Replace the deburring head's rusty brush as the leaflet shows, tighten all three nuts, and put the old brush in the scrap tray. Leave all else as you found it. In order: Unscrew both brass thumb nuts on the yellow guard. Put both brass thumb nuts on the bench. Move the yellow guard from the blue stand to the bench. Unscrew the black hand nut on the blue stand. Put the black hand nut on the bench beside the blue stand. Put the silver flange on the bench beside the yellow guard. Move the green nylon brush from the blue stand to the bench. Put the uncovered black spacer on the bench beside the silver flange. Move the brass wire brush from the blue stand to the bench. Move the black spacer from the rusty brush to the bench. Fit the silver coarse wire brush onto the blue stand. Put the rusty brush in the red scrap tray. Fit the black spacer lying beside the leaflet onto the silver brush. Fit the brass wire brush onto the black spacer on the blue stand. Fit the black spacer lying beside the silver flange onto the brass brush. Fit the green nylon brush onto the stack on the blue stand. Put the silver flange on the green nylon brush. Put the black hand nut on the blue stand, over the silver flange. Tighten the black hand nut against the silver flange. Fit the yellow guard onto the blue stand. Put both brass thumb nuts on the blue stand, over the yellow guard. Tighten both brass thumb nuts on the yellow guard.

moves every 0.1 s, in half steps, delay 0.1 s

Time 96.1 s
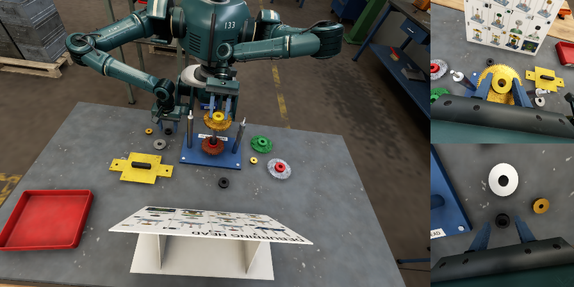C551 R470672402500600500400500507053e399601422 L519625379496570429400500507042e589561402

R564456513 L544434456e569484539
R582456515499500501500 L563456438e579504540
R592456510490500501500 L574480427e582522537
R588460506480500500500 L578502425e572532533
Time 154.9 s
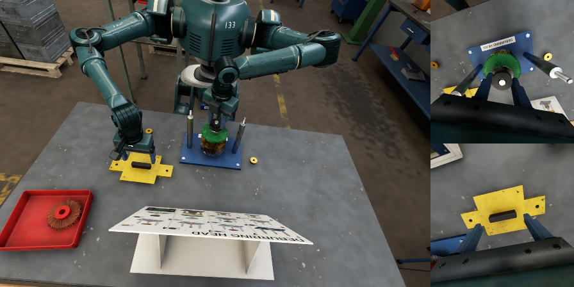C551 R451662353500600500400500506089e409592413 L518636381500600500579500439040e589567400

L499504499499612499500
L499502499499610499500e500512497
L499502499499610499500
L499502499497610500500
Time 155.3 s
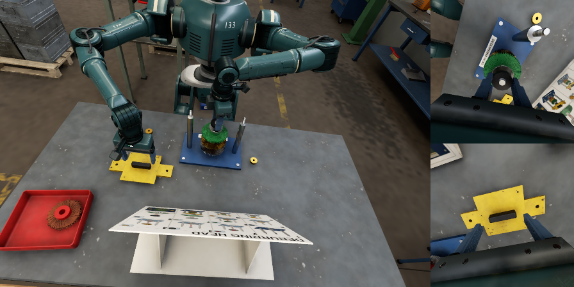C551 R451662353500600500400500506089e409592413 L518637381500600501510501401040e590570399

L499502499497610500500
L499502499497610500500e500510497
L499502499499610501500
L499502499499610501500
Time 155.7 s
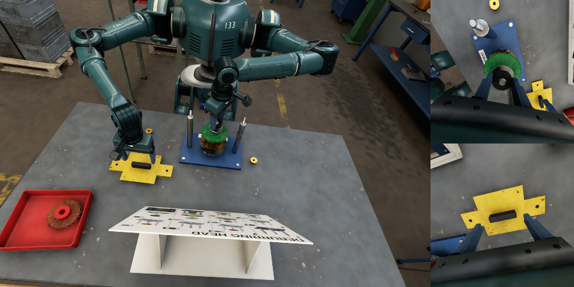C551 R451662353500600500400500506089e409592413 L518637381500600500428500431040e591574398

L499500499499610501500
L500500500499610501500
L500500500499608501500e503506500
L500500500499608501500
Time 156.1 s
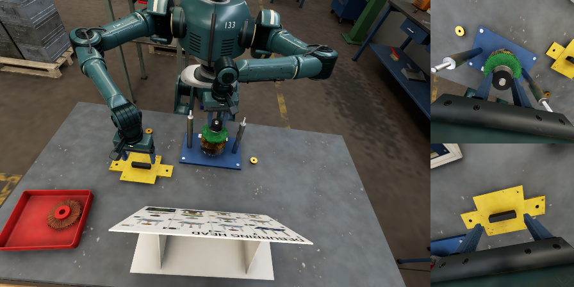C551 R451662353500600500400500506089e409592413 L518637381500600500400500494040e591577398

L500500500499610501500
L500500500500602500510
L500500500500564500509
hold
